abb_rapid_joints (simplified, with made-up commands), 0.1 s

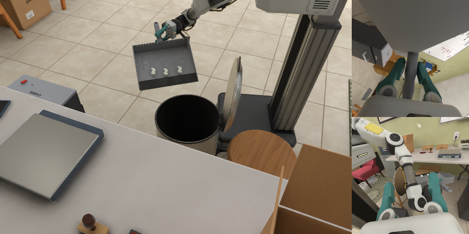R joints 43 68 36 96 -141 -76 -149, 427 -82 998, -19 98 -7, 97 20 11, 72. L joints 8 116 57 63 12 -108 52, 540 124 815, 61 78 -12, -3 17 98, 21. Torso joints 727. Camera 334 1188 1457, 8 -68 -73, -99 -12 0
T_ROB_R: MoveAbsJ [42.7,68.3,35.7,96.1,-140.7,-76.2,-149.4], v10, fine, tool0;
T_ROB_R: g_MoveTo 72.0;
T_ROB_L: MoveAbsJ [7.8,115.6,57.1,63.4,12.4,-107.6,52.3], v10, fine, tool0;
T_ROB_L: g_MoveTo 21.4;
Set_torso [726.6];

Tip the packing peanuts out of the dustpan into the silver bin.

T_ROB_L: MoveAbsJ [1.0,115.4,58.4,58.2,18.9,-106.8,60.6], v300, fine, tool0;
T_ROB_L: g_MoveTo 0.3;
